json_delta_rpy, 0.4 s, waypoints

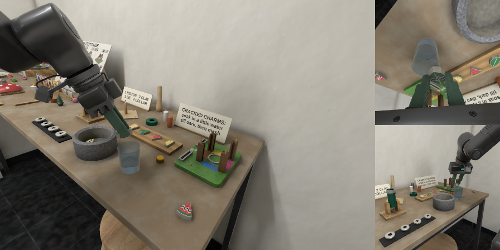R 429 1 909, 38 -28 -88, 59 81 0, 24. Base. Camera 192 -328 1114, 77 48 -43, 56 -82 9

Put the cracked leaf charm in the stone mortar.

{"arm": {"position": {"x": 3.2, "y": 108.4, "z": -17.9}, "rotation": {"roll": 0.6, "pitch": 0.0, "yaw": 23.8}, "grip": 0.18}, "base": {"forward": -0.2, "left": 0.1, "turn_left": 0.0}}
